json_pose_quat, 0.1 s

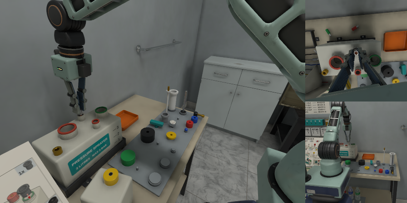R 672 57 960, 12 2 -99, 18 -98 0, 14. Base. Camera 224 315 1232, 44 -76 -47, -86 -51 3
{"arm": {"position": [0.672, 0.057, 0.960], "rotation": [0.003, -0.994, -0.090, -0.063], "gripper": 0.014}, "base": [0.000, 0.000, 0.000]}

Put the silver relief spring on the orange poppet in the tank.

{"arm": {"position": [0.672, 0.057, 0.949], "gripper": 0.010}}
